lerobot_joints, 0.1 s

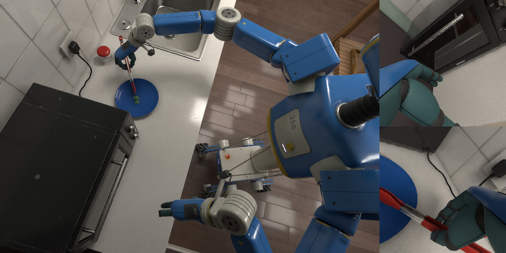R joints 57 63 -51 57 88 -51 -9, 722 -432 59, 0 3 -100, 98 18 0, 9, tips 15 35 124, 21 59 125, 5 59 123. L joints 56 63 -30 122 61 -97 58, 544 190 223, 0 0 -100, -100 0 0, 96, tips 15 12 123, 21 -106 124, 4 -106 125. Torso joints 643. Base. Camera 589 151 876, -14 -31 -94, -99 12 11
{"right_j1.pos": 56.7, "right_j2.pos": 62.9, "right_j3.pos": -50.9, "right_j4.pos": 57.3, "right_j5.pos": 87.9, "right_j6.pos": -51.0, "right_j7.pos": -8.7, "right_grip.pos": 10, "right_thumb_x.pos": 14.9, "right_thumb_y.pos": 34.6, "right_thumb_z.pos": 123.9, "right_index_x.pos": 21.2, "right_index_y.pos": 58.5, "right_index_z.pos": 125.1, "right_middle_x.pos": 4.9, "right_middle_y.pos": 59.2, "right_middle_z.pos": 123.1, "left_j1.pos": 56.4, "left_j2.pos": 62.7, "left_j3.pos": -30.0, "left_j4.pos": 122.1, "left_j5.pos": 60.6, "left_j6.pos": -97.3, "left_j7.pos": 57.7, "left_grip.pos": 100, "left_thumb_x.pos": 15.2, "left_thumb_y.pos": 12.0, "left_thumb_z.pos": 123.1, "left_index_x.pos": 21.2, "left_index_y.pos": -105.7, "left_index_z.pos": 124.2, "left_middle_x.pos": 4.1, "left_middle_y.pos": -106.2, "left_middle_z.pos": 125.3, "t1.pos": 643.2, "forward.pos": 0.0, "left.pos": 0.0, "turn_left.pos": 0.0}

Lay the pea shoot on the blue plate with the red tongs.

{"right_j1.pos": 56.5, "right_j2.pos": 62.8, "right_j3.pos": -51.0, "right_j4.pos": 57.4, "right_j5.pos": 87.6, "right_j6.pos": -50.6, "right_j7.pos": -8.7, "right_grip.pos": 9, "right_thumb_x.pos": 15.0, "right_thumb_y.pos": 33.0, "right_thumb_z.pos": 124.0, "right_index_x.pos": 21.2, "right_index_y.pos": 59.6, "right_index_z.pos": 125.6, "right_middle_x.pos": 4.9, "right_middle_y.pos": 59.7, "right_middle_z.pos": 123.2, "left_j1.pos": 56.3, "left_j2.pos": 62.7, "left_j3.pos": -30.0, "left_j4.pos": 122.2, "left_j5.pos": 60.7, "left_j6.pos": -97.3, "left_j7.pos": 57.7, "left_grip.pos": 100, "left_thumb_x.pos": 15.2, "left_thumb_y.pos": 12.0, "left_thumb_z.pos": 123.1, "left_index_x.pos": 21.2, "left_index_y.pos": -105.7, "left_index_z.pos": 124.2, "left_middle_x.pos": 4.1, "left_middle_y.pos": -106.2, "left_middle_z.pos": 125.3, "t1.pos": 643.3, "forward.pos": 0.0, "left.pos": -0.1, "turn_left.pos": 0.0}
